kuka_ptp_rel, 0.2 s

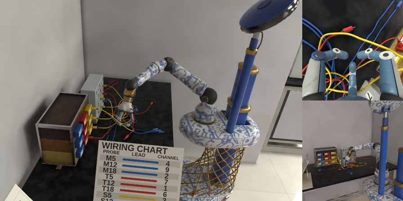R joints 45 64 78 94 126 -48 -144, 623 110 44, 26 43 -86, 96 -4 27, 24, tips 0 -20 133, 18 10 133, -17 10 133. Torso joints 468. Base. Camera 710 1411 990, -17 -85 -50, -99 15 7

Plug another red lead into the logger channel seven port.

PTP_REL {A1 2.22, A2 -1.58, A3 2.12, A4 0.36, A5 1.98, A6 -1.98, A7 -1.13}
